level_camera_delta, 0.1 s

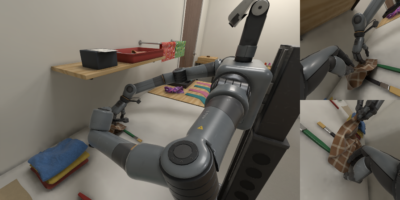R -201 508 729, -13 99 9, -67 -2 -74, 33, tips 17 22 123, 26 72 125, 6 72 125, -15 71 121. L -207 408 574, -13 91 39, 28 41 -87, 0, tips 16 -42 123, 24 -52 125, 6 -48 124, -13 -48 121. Base. Camera 1317, 1 43 90, 100 -2 0

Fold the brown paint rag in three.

R500505500500500499500t500500500i500499500m500500500r499500500 L500500500t507461477i498524487m500511493r500500500 B500500500
